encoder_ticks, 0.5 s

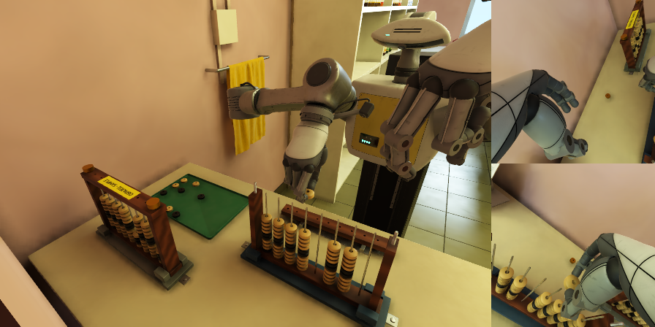R joints 90 38 -59 111 64 -95 76, 636 24 252, 0 0 -100, 98 19 0, 11, tips 17 32 123, 18 70 123, 7 48 69, -11 46 62. L joints 97 58 -46 84 91 -91 21, 703 212 433, 0 0 -100, -87 50 0, 54, tips 13 -16 134, 26 -86 135, 6 -86 135, -11 -44 71. Torso joints 592. Base. Camera 1015 250 577, -59 -64 -49, -71 70 -6
3070,2476,1380,3306,2777,972,2916,11,17,32,123,18,70,123,7,48,69,-11,46,62,3154,2709,1520,3006,3079,1012,2287,54,13,-16,134,26,-86,135,6,-86,135,-11,-44,71,592,0,0,2048

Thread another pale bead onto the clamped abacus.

3087,2418,1363,3277,2757,957,2959,0,17,36,122,18,66,122,7,48,69,-11,46,62,3155,2709,1521,3006,3079,1012,2288,54,12,-15,134,26,-86,135,7,-86,135,-11,-44,72,592,0,0,2048
